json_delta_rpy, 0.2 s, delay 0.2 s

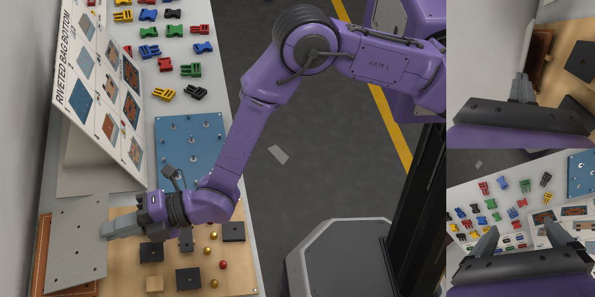R 598 -265 1103, 0 0 -100, 0 100 0, 94. L 685 336 926, 95 8 -31, -31 -2 -95, 2. Base. Camera 510 1043 1848, -3 -70 -71, -100 4 1

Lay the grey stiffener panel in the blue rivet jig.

{"left": {"position": {"x": -43.8, "y": -8.1, "z": 1.6}, "rotation": {"roll": 0.2, "pitch": -1.5, "yaw": -0.1}, "grip": 0.00}}
